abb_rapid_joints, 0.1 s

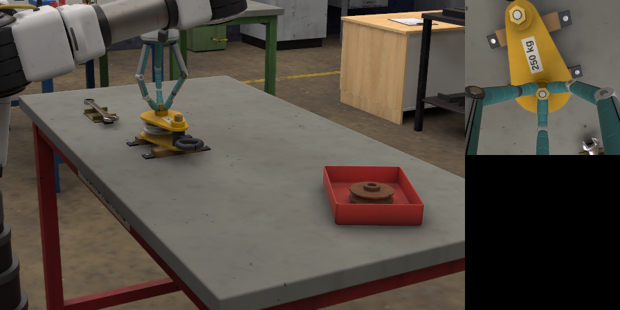R joints 109 -6 -91 81 -78 89 125, 415 229 89, 0 0 -100, -79 61 0, 11, tips 0 -12 198, 10 6 199, -10 6 199. Torso joints 261. Base. Camera 35 -1388 516, 31 90 -31, 95 -32 1
MoveAbsJ [108.8,-6.4,-91.2,80.5,-77.8,89.5,124.7], vmax, fine, tool0;
g_MoveTo 11.3;
Set_thumb [0.0,-12.1,198.2];
Set_index [10.5,6.0,199.0];
Set_middle [-10.2,6.3,198.7];
Set_torso [261.2];
Set_base [0.0,0.0,0.0];

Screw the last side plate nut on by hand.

MoveAbsJ [110.5,-6.3,-93.1,80.6,-75.9,87.7,158.2], vmax, fine, tool0;
g_MoveTo 0.0;
Set_thumb [0.0,-9.1,197.2];
Set_index [6.5,4.0,198.0];
Set_middle [-7.2,4.3,197.7];
